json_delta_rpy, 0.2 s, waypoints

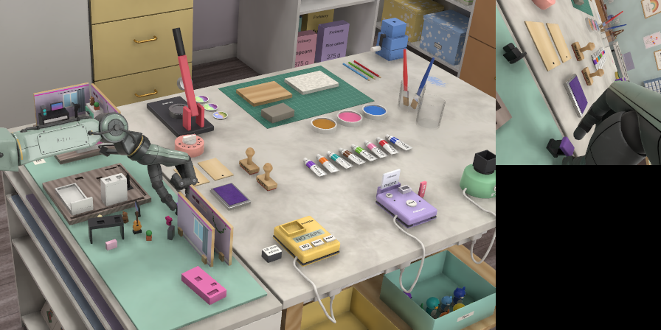R 681 76 816, 23 -45 -86, 93 37 5, 15, tips 20 32 149, 21 81 150, 8 52 90, -13 49 79. Camera 251 -1519 1951, 30 79 -53, 95 -32 5

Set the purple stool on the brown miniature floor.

{"arm": {"position": {"x": -0.5, "y": 0.8, "z": -10.3}, "thumb": {"thumb_x": 0.1, "thumb_y": -0.1, "thumb_z": 0.0}, "index": {"index_x": 0.3, "index_y": -0.4, "index_z": 0.0}, "middle": {"middle_x": -0.1, "middle_y": 0.2, "middle_z": -0.6}, "ring": {"ring_x": 0.0, "ring_y": -0.4, "ring_z": -0.6}}}
